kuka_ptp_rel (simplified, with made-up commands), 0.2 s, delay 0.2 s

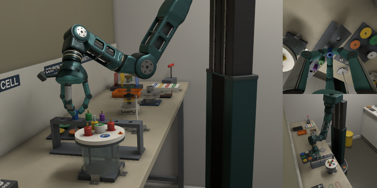R joints -13 28 96 32 -97 137, 522 165 138, 0 0 -100, -37 -93 0, 15, tips 0 -15 152, 14 8 152, -14 8 152. Torso joints 760. Base. Camera 556 1210 423, -23 -95 -23, -97 25 -3

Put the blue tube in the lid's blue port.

PTP_REL {A1 -0.17, A2 0.62, A3 1.57, A4 -0.65, A5 -1.16, A6 2.34}
GRIP(0.1)
SET_thumb({thumb_x 0.0, thumb_y -0.4, thumb_z 0.2})
SET_index({index_x -0.4, index_y 0.3, index_z -0.1})
SET_middle({middle_x -0.1, middle_y 0.2, middle_z 0.1})
